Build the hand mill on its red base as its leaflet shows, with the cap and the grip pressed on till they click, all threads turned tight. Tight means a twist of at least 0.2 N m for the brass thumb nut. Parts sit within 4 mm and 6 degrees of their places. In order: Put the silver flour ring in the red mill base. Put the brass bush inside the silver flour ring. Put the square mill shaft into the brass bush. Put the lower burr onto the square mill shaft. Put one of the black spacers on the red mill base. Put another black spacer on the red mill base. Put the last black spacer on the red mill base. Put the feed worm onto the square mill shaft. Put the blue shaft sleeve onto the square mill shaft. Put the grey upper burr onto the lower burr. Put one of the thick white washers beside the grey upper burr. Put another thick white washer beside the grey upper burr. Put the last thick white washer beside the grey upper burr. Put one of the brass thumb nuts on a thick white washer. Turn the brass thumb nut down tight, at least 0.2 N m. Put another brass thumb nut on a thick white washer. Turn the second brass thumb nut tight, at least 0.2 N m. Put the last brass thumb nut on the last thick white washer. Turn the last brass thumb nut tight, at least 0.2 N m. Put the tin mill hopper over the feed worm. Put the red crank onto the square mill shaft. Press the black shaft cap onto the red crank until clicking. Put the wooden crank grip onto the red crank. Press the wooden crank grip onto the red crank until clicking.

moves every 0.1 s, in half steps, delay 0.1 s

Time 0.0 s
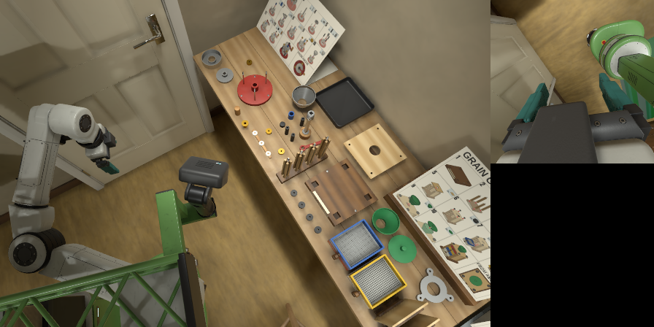C569 R392726345500600500524500403094e370696271

hold
R500496500
R500486500e500486500
R500472500e500472500
R500460500e500462500
R500452500e500456502
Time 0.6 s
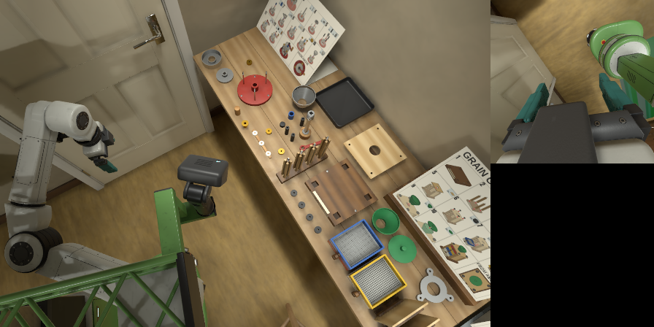C569 R392721345500600500524500403094e370691271

R500446500e502452502
R500456500e500458500
R500458500e500460500
R500460500e500460500
R500460498e500460500
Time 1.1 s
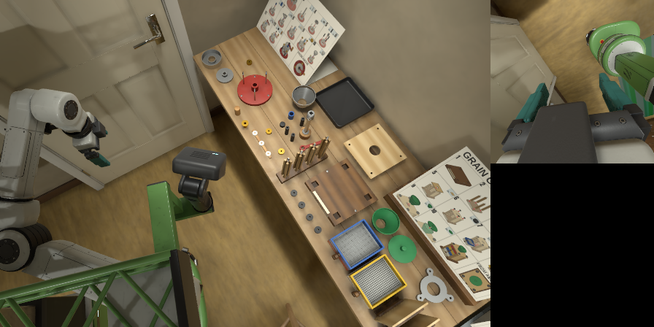C569 R392707345500600500524500403094e370679271

R500460498e500460500
R500462500e500462500
R500464500e500462500
R500464500e500462500
R500462500e500462500
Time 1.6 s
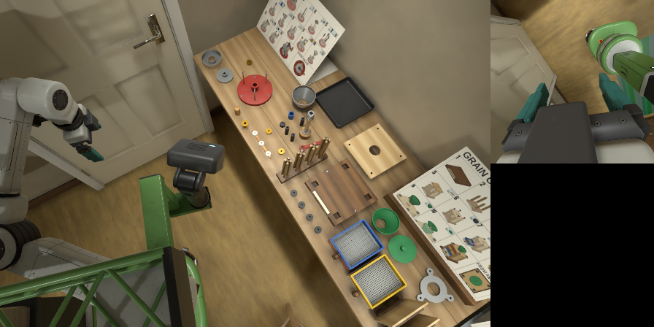C569 R392698345500600500524500403094e370669271

R500462500e500462500
R500462500e500462500
R500468500e498466500
R500480500e498474498
hold
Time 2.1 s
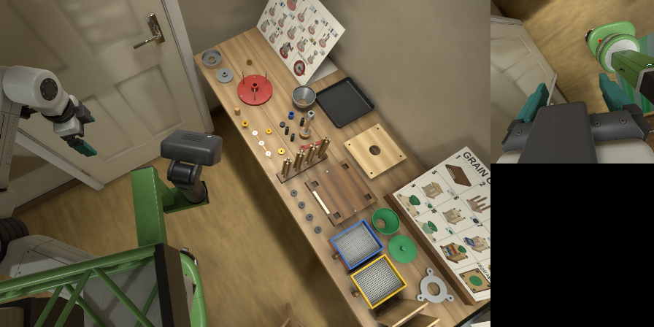C569 R392690345500600500524500403094e370660271

hold
hold
hold
hold
R514504478500500500460e496482476
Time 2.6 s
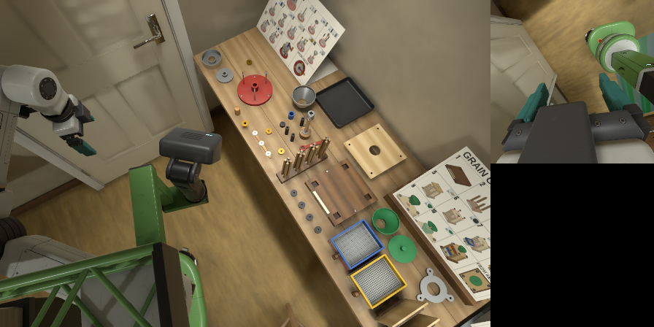C569 R392690345500600500524500403094e370660271

R528510456500500500460e492470452
R532512448500500500460e494466450
R530512456e494484460
R518506472500500498466
hold
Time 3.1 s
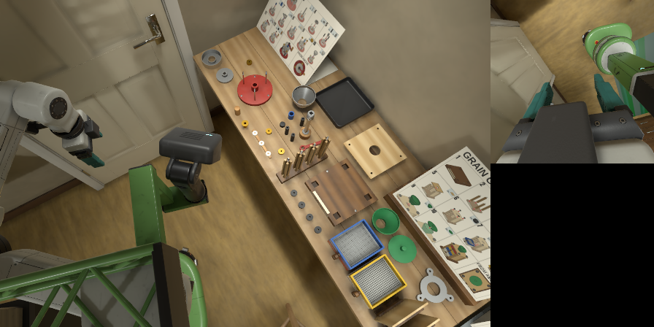C569 R399693335500600500524500403068e368655261

R502500498
R502500500
hold
hold
B500501501
B501506503
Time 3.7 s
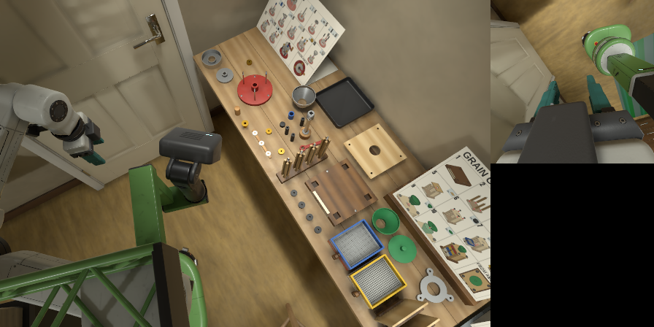C569 R399693335500600500524500403052e368655261

B502512505
B502518508
B503524511
B503530513
B504535515
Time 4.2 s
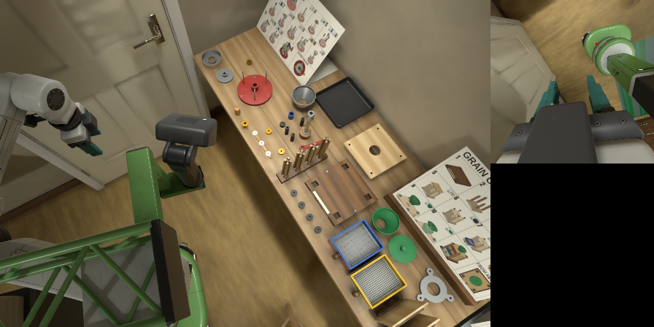C569 R394693345500600500527500404052e365655272

B505539517
B505543519
B505547521
B505550522
B506552523
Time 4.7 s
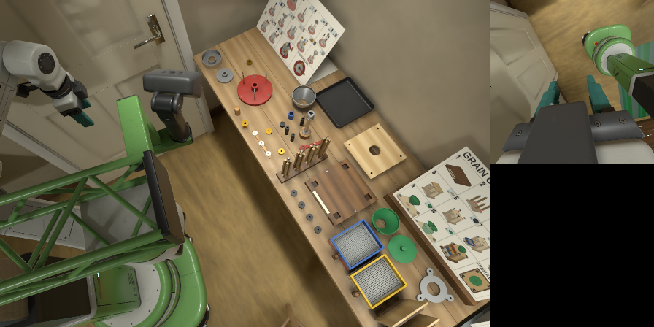C569 R382693369500600500534500406052e358655295

B506552524
B505552523
B505552523
B506551523
B506549521
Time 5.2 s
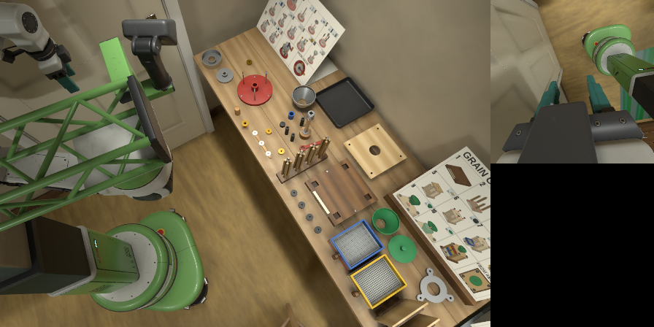C569 R364693398500600500542500409052e347655322

B505546520
B504542519
B504537517
B504533514
B504528512
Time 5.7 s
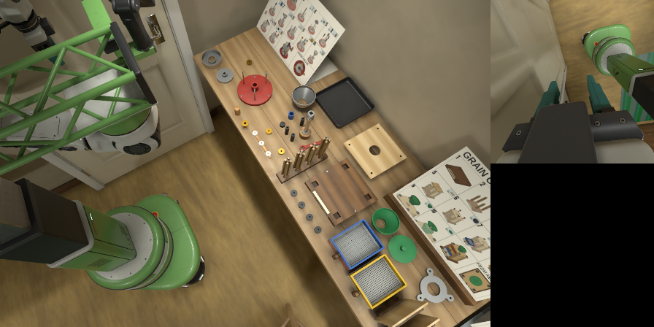C569 R348693419500600500549500413052e337655341

B503522510
B502515507
B501509504
hold
hold
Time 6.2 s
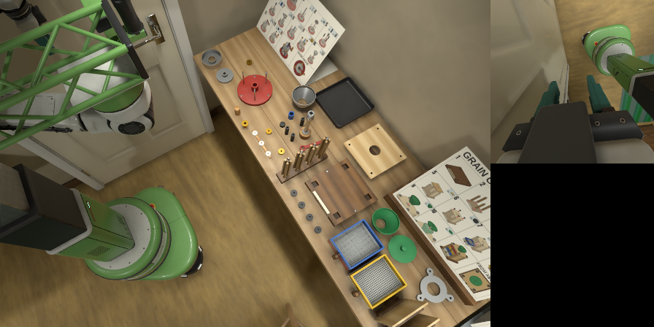C569 R341693428500600500551500414052e333655348

hold
hold
hold
hold
Re496518506
Re492538514
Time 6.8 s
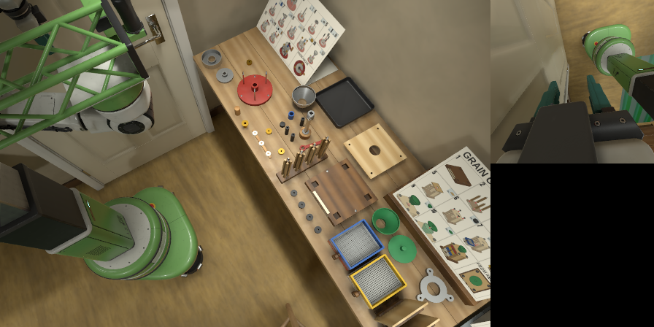C569 R341693427500600500551500414052e333656348

Re490554520
Re492556524
Re494552526
hold
hold
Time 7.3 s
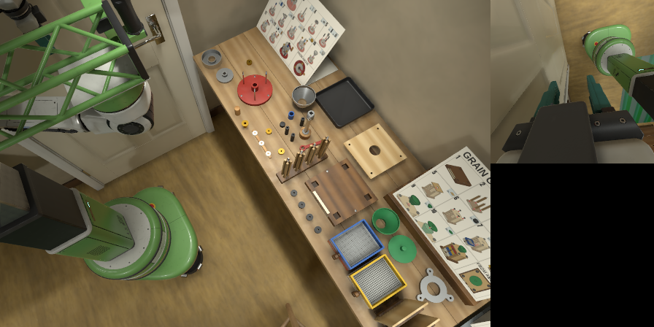C569 R341693428501600501551500414052e331669353

hold
hold
R530500506e500492506
R562500514e500490522
R588500520e500492538
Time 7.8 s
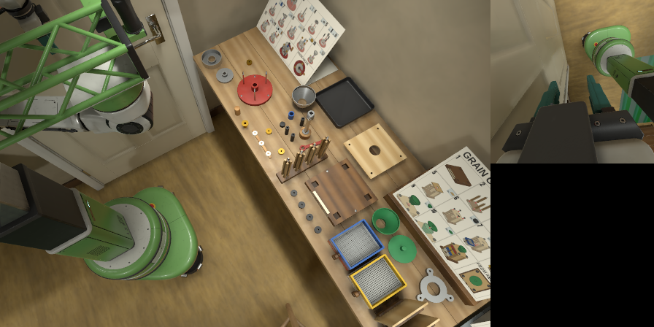C569 R348693429500600500551500414052e331667355

R598500523e502490550
R606498525
R606498527
R606500527e510488574
R604504527e516482578
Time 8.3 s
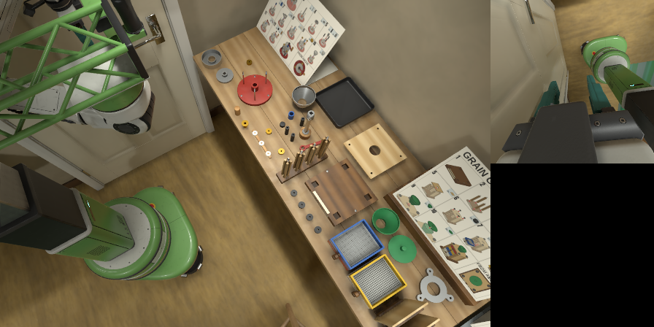C569 R375693436500600500551500414052e332664372

R602510531e520484582
R600516535e528488590
R596524541e532492590
R592532546e536498590
R588540552500506502500
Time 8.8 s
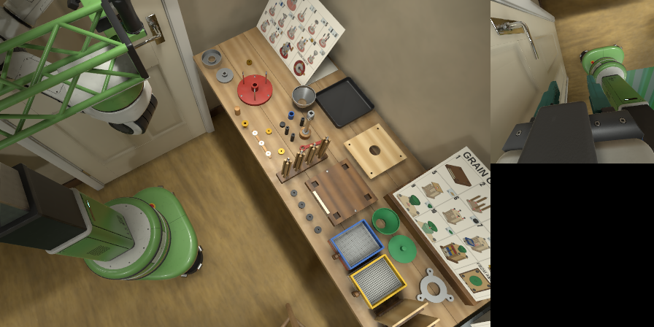C569 R401698446500600500551500414052e340661395

R586548556500512504500
R582558562498518506500
R576564568498522508500e567516594
R570572572498524508500e568520584
R564574572500522508500e570528576
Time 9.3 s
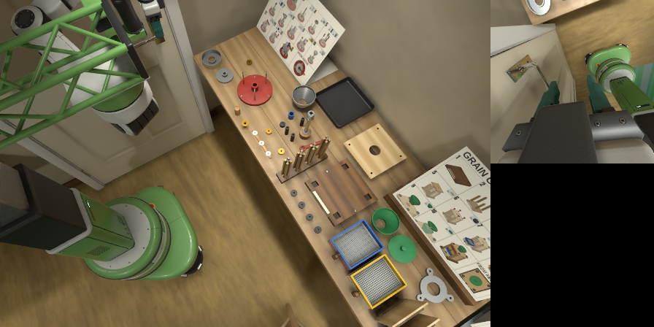C569 R423714463494600498536501407052e357666421

R560580574500522508500e574530570
R556582576500522508500
R552582578500522508500
R550582578500520508500
R552584578500520508500e586576544
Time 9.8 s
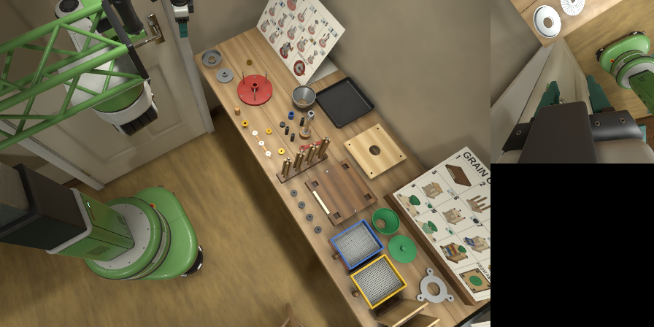C569 R438736483486599498517501402052e378675438

R552584576498520506500e590576538
R550586574498520506500e594558533
R544580570500520508500
R528570546502514506500
R512556522502506502500
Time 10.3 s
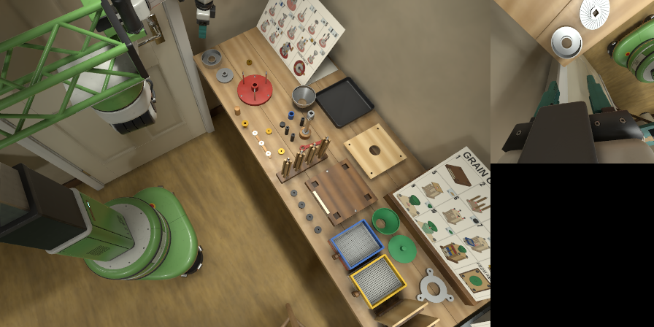C569 R451759501479598499500499400052e401690446

R500532508
hold
hold
R500498500
hold
R500496500500496500500
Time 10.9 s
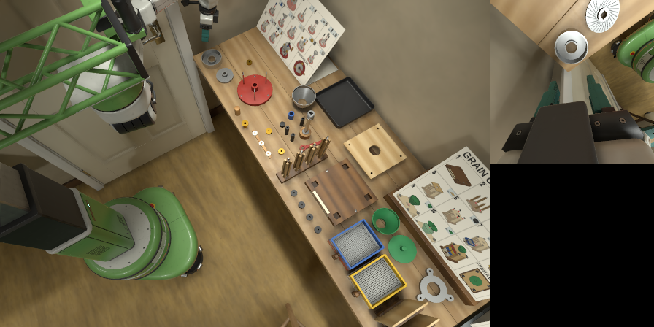C569 R451762502479598500500500400052e403692446

R502500498500492500500
R504542496500488500500
R506588494500484500500
R506610494500482500500
R504606496502482500500e532550492
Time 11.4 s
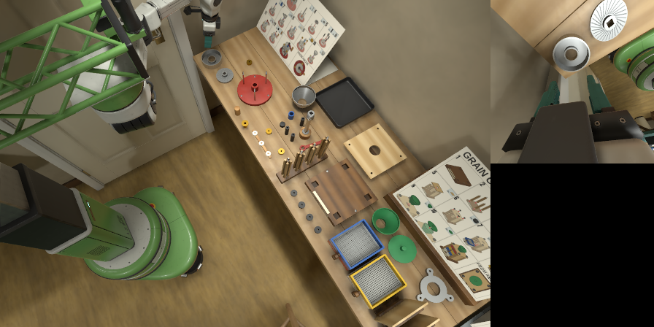C569 R452777501479598497512500401052e407701445

R502586496502488500500
R500558498
R500528500
hold
hold
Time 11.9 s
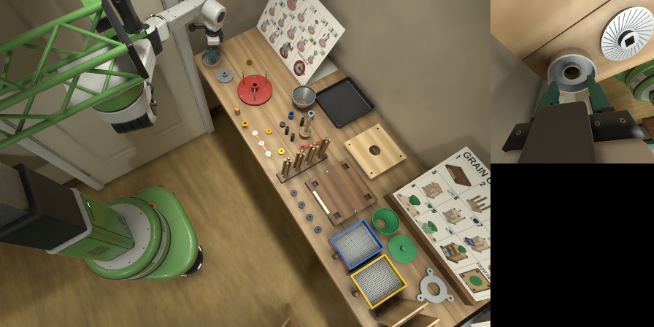C569 R452790500480598497518500402052e412707444

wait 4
R500498500
hold
hold
hold
R500512500
R498524500
R500534500
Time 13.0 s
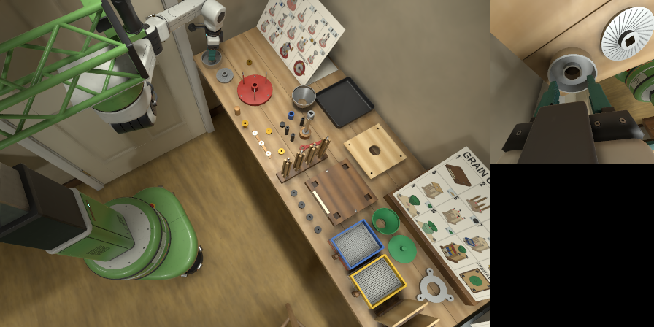C569 R452792500480598497518500402052e413708443

R500534500
R500532498
R498524500500500500500
R500512500
hold
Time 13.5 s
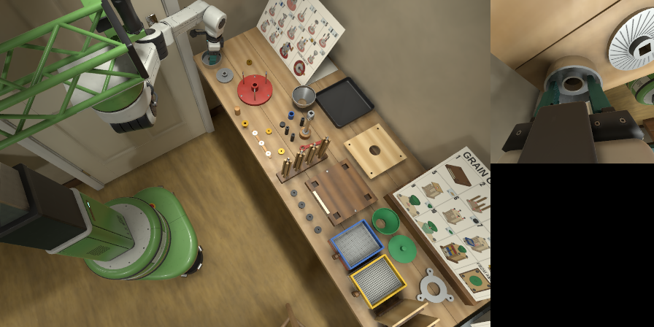C569 R452800500479598496518500402052e416712442

hold
R500500500500500500460
R500500500500500500460
R500500498500500500460
hold
R500500500500500500460
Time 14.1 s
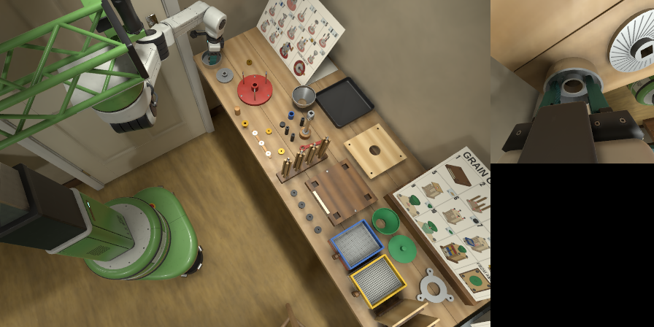C569 R452800500479598496518500402039e416712442

R500498500500500500460
hold
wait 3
R504474496
R512446490500502500500
R532424474500504500500e472464510
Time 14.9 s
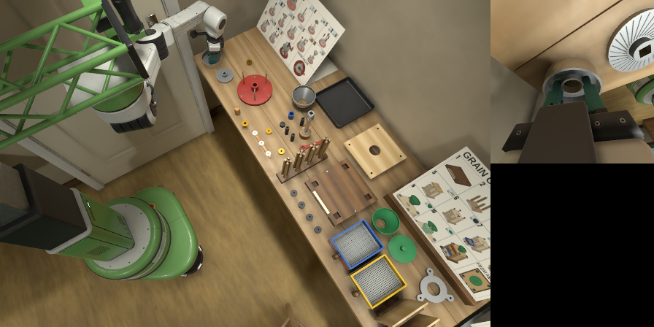C569 R453796500479598497517500402039e413710443

R552416456500508500500e478460512
R562410446498510500500e488460512
R564408444498510500500e498462512
R566408446498510500500e510460514
R566408446498510500500
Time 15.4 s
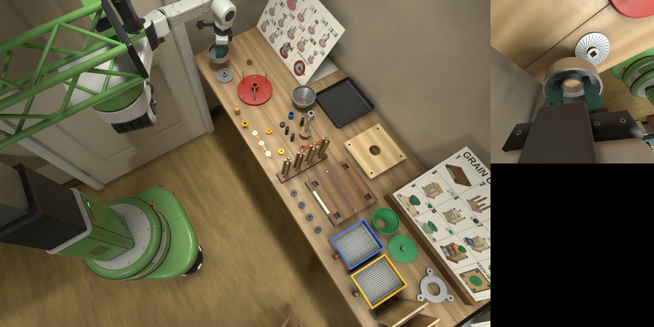C569 R467773488480598499510501400039e410699446

R564410446498510500500
R562412448500510500500
R552428456500508500500
R538446468498506500500
R520470482
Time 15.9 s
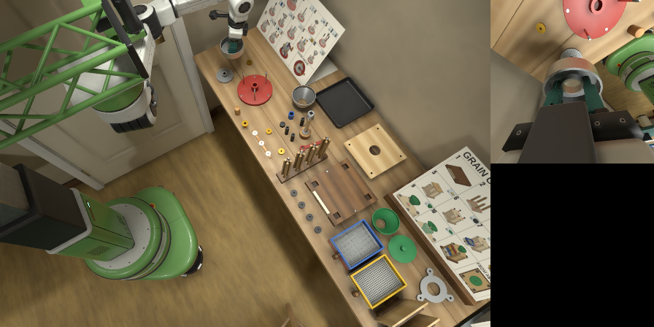C569 R482752475480598500501500400039e417691449

hold
hold
hold
hold
R522498482e518494502
R546500460e536498502
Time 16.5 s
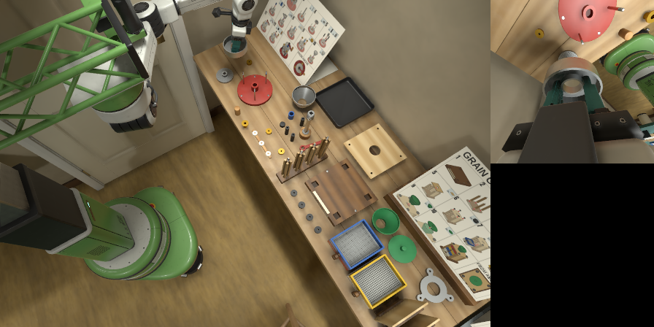C569 R484750473480598500501500400039e418690449

R570508440502500502500e558506500
R578520434e566516496
R566542444e558528492
R542566462e538540488
R520580482e520546486
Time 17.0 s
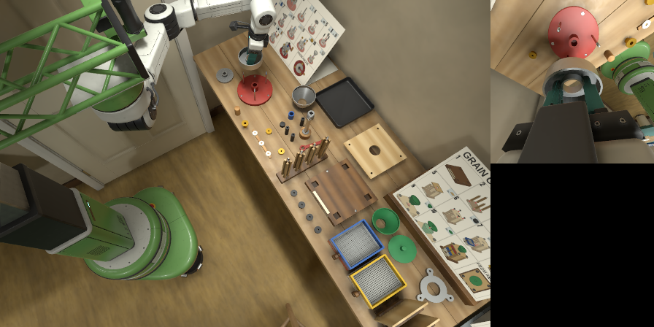C569 R501756459478598500500500400039e433696448

R508586492e512544486
R502588498e508542486
R500586500e508540486
R500572500e506534488
R500552500
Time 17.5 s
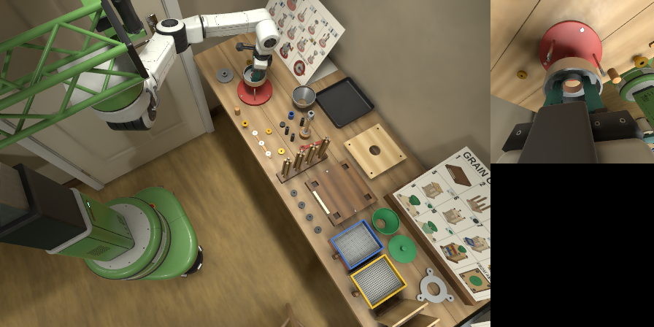C569 R503780458478598500501500400039e436707444

R500526500
R500508500
hold
hold
R498506500
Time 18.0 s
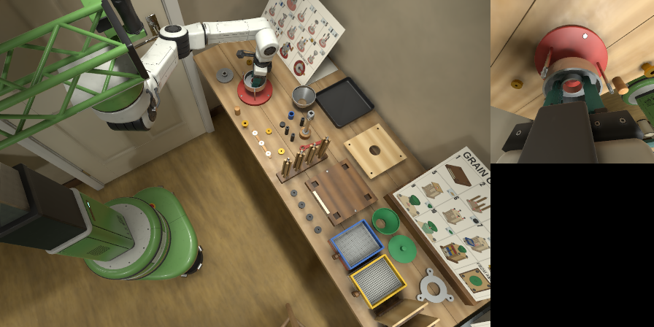C569 R503785458479598500500500400039e436709443

R496512498
R498514498
R500510500
R500510500
R500508500
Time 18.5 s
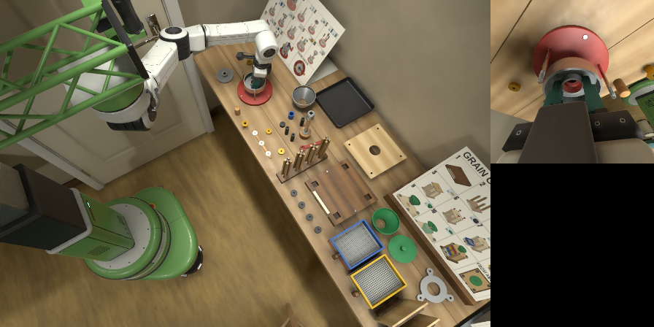C569 R503788457479598500501500400039e436710442

R500504500
hold
hold
R500514500
R500530500
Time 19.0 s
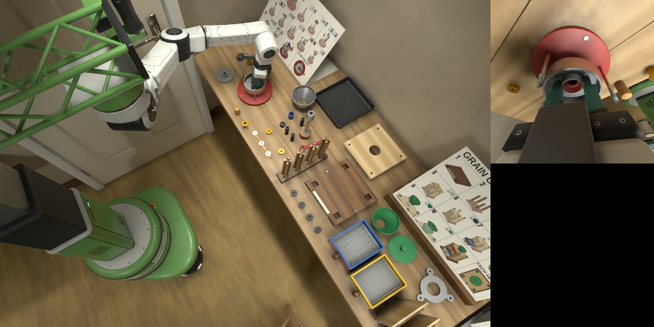C569 R503790458479598500501500400039e437711442

R500534498
R500528498
R500516500
hold
hold
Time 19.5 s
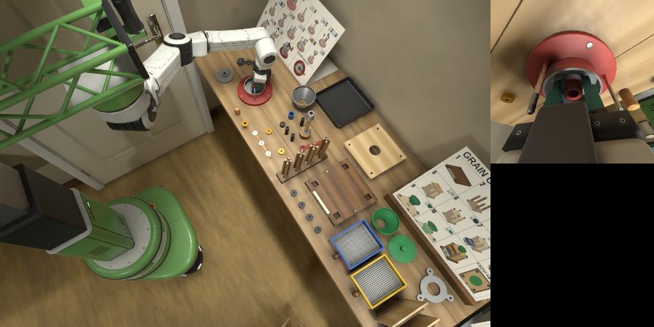C569 R503796457479598500500500400039e438714440

R500500500500500500513
hold
hold
hold
hold
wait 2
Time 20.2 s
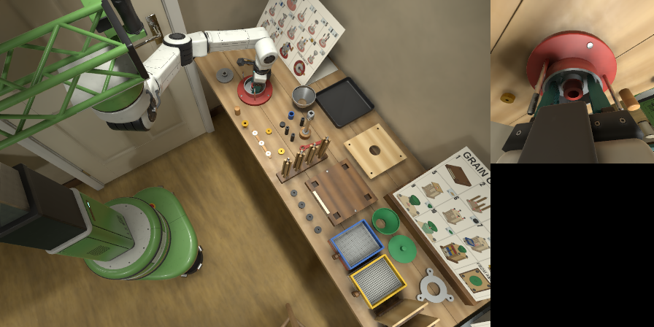C569 R503796457479598500500500400052e438714440

hold
R500472500
R500444498e486470514
R498422498e484458520
R496414492500500500490
R494414474500500498500
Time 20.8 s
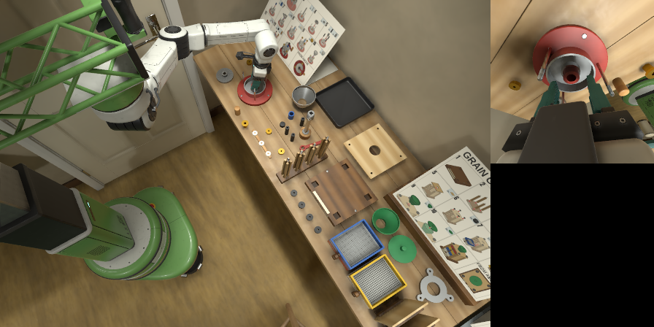C569 R502782457479598501500501400052e435707444

R490424450498500494500
R482448418498500490500
R477472392498500486500e442516496
R473490376500500484500e444526490
R473504376498500482500e450534484
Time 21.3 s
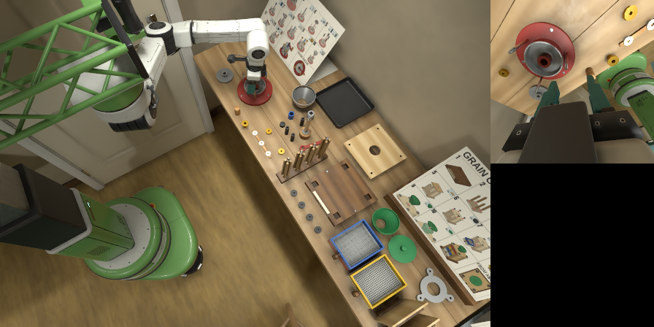C569 R497770431491600501500501400050e422708444

R477526388498500484500
R481548404498500486500
R486568434498500492500
R492578464
R496574486
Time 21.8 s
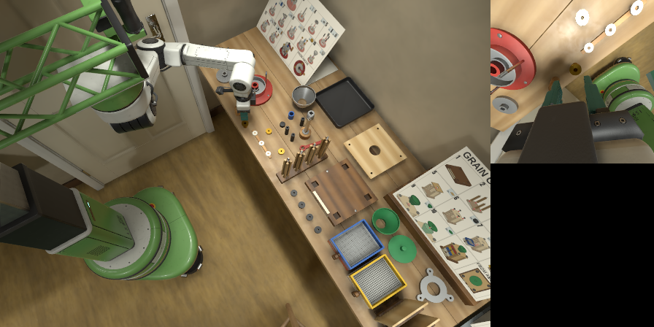C569 R493783413500600500500500400042e414720438

R498558496
R500532500
hold
R500500500
hold
R498502500
R498510500
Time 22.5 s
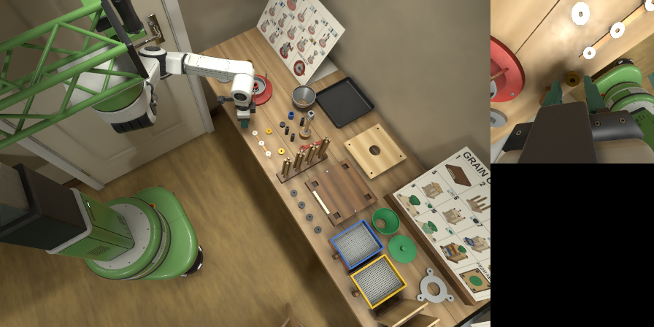C569 R493791412500600500500500400042e414724435

R500520500
R500524500
R500522500
R500512500
hold
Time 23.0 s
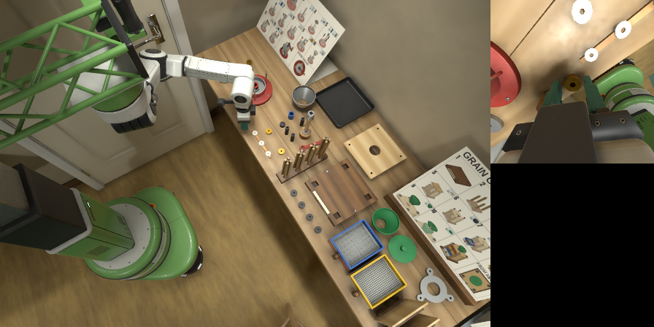C569 R493796412500600500500500400042e414726434

hold
R500500498500500500460
R500500500500500500460
R500500500500500500460
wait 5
R500498500500500500461
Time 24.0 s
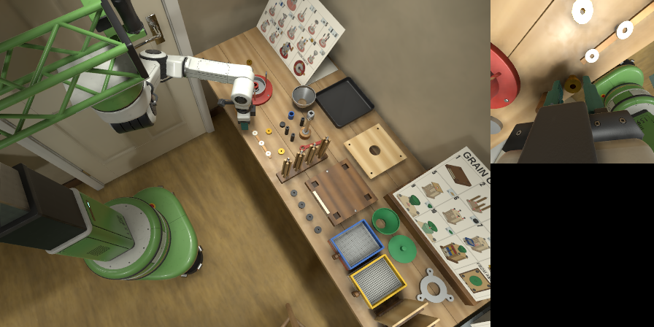C569 R493797412500600500500500400029e414726434

hold
hold
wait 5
R500474500
R500446500e500474518
R500424500
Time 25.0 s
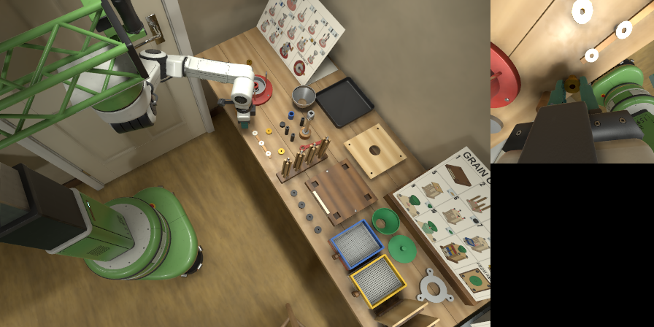C569 R493793413500600500500500400028e414724436

R500414502
R502410510
R506416524500498500500
R514430552500484500500
R520446582500468500500
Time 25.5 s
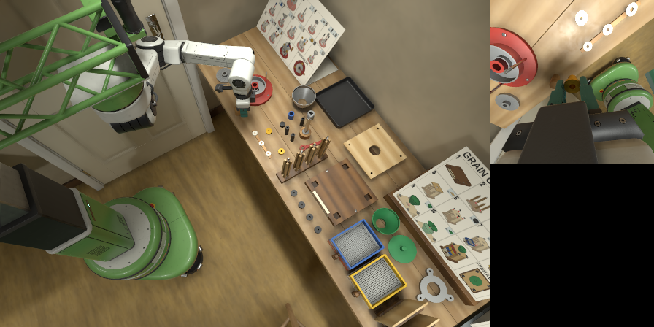C569 R494769418500600500505500400028e415714441

R523470606500460500500e506474512
R527490618500458500500e510480510
R529506622502456500500e518490506
R527520616502456498500e524500502
R520544590502468498500e522508498
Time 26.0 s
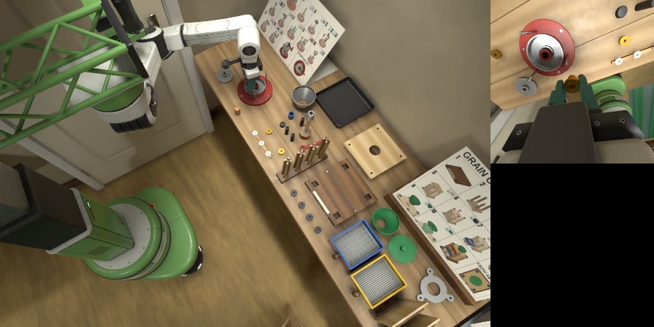C569 R501767449500600499543500410028e419710443

R514562562502482500500
R506566532502492500500
R502556512
R500534502
hold
